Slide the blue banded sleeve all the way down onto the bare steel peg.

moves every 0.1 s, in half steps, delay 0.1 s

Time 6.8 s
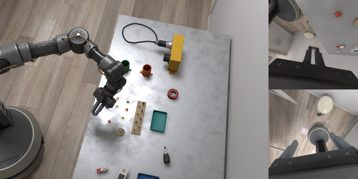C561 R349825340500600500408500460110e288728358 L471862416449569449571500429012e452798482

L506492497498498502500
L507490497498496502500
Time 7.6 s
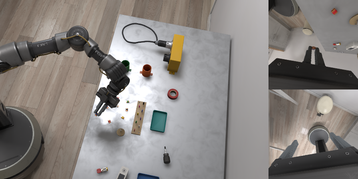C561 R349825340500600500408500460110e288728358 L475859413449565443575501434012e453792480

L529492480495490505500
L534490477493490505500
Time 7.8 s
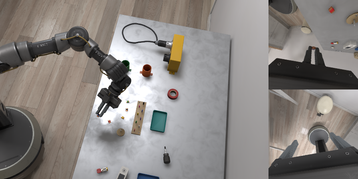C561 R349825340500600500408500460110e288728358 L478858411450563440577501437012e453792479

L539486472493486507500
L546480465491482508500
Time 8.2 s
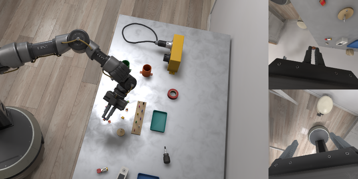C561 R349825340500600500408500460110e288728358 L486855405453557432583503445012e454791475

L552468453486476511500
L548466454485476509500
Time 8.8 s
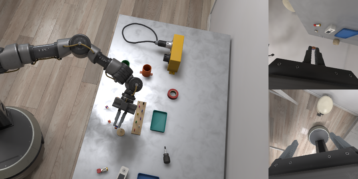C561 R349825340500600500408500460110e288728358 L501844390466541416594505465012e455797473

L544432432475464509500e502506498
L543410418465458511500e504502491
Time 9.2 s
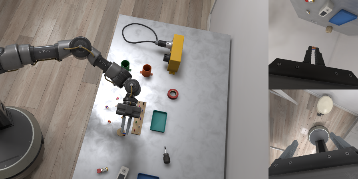C561 R349825341500600500408500460110e288728358 L510830376487523404599508489012e455798471

L521404427462460505500e501480494
L513408432464464503500e500482490
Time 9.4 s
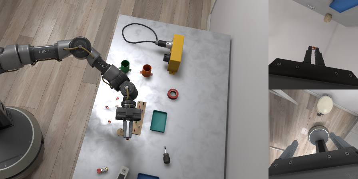C561 R349825340500600500408500460110e288728358 L513820367501510400599510502012e456797470

L506408438465466499500e501484485
L499406439465468497500e503476473
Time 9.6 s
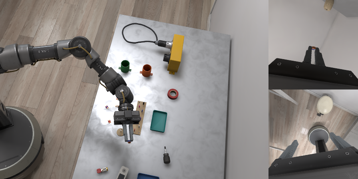C561 R349825340500600500408500460110e288728358 L514813362510500401599511510012e456795469

L489404443464470495500e504478467
L483400444462474493500
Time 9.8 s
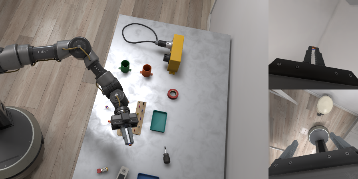C561 R349825341500600500408500460110e288728358 L514801354524485404597512522012e456793466

L483402454458476492500
L488400468453474489500
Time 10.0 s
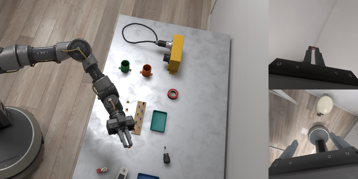C561 R349825340500600500408500460110e288728358 L512790349532471410595513529012e456790461

L496402489452472485500
L500410510456476484500
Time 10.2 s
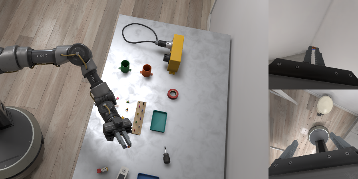C561 R349825340500600500408500460110e288728358 L511780346538455419592515536012e457790455

L499418529460480485500e498494447
L496426544464486484500e496484458
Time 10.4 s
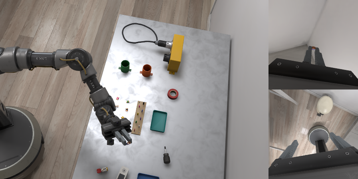C561 R349825340500600500408500460110e288728358 L511771347541441431590515541012e457790448

L493428556466492484500e497486472
L492432575466496484500
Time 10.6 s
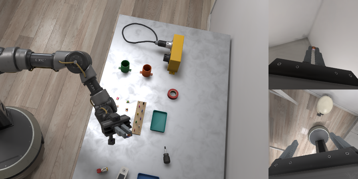C561 R349825340500600500408500460110e288728358 L511765351541433438589516542012e456788444

L491438591468500484500
L491456593475504486500e504520542
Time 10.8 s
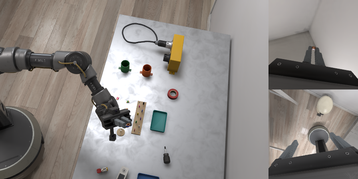C561 R349825340500600500408500460110e288728358 L510756360537422449590516541012e456788444

L493472583482508491500e504522544
L494484566487508494500e503520538
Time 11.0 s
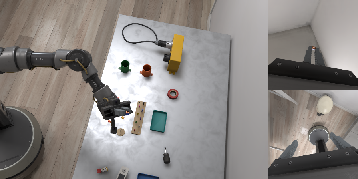C561 R349825340500600500408500460110e288728358 L509752370533417455591516538012e457789448

L493490548491506496500e501512528
L494494534493504495500e500510520
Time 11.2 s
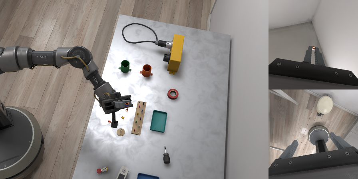C561 R349825341500600500408500460110e288728358 L508751376531415458592516535012e457791452

L496496523
L498498513498502498500
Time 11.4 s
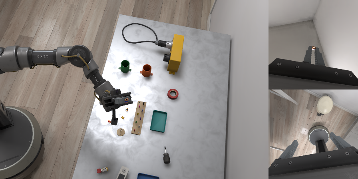C561 R349825340500600500408500460110e288728358 L508750379529413459593515533012e457792455

hold
hold
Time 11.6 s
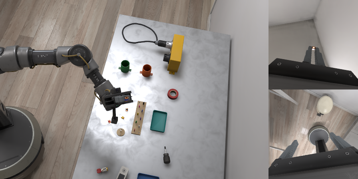C561 R349825340500600500408500460110e288728358 L508750381528413459593515533012e457793456

hold
hold
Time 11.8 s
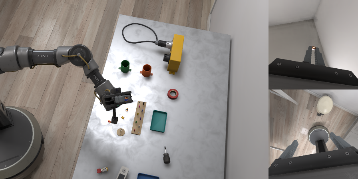C561 R349825340500600500408500460110e288728358 L508750381528413460593515533012e457793456

L508496521499498504500
L517492548495498507500
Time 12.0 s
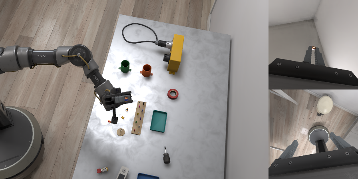C561 R349825340500600500408500460110e288728358 L508750381529413460593515533012e457793455

L523488577492498512500
L529486598487498515500
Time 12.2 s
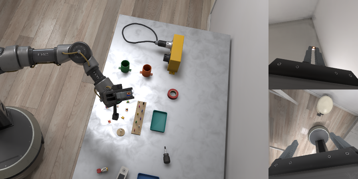C561 R349825340500600500408500460110e288728358 L510749387532413462592519533012e457793459

L529488608483496516500
L529492608481496516500
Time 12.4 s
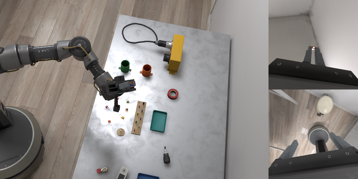C561 R349825341500600500408500460110e288728358 L514748398537413467591526533012e456795467

L527498609477496517500
L525502611474498515500
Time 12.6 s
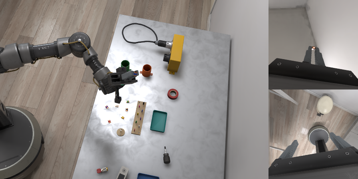C561 R349825341500600500408500460110e288728358 L516747407542414472589532533012e454798475

L523508612470498516500
L523516608468498516500e482542536
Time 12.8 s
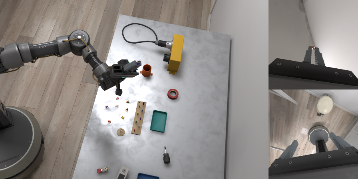C561 R349825340500600500408500460110e288728358 L519748421548414482586542529012e453802481

L521520600464498515500e486540525
L520524592464498515500
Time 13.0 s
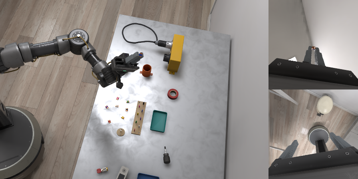C561 R349825341500600500408500460110e288728358 L522750433553416493583551524012e451806486

L517528580464498513500e493530507
L514532573463500511500e496530501
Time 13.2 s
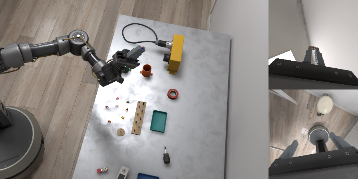C561 R349825340500600500408500460110e288728358 L524753442558419504580558517012e450810488

L514532564461500511500e498532492
L515534556461500511500e499536486
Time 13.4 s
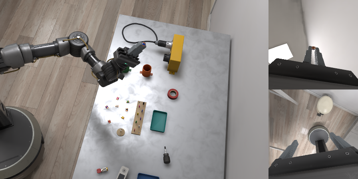C561 R349825340500600500408500460110e288728358 L526756449561422515578563509012e449813488

L515536548463500509500e500542478
L514538542463500509500e500554467
